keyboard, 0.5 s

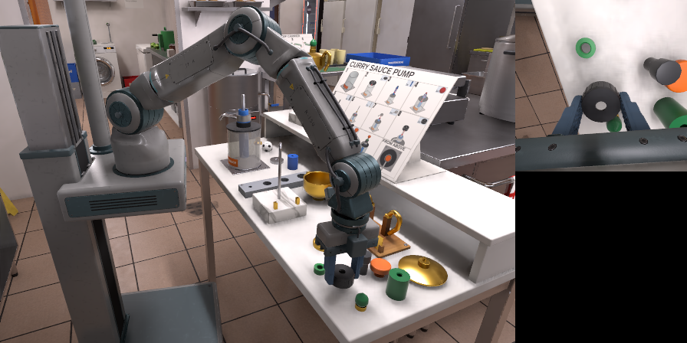R 171 483 556, 0 100 0, 96 0 29, 48. Base. Camera 527, 0 41 91, 100 0 0

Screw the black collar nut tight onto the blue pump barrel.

> a23 r88 w67 q14 x10
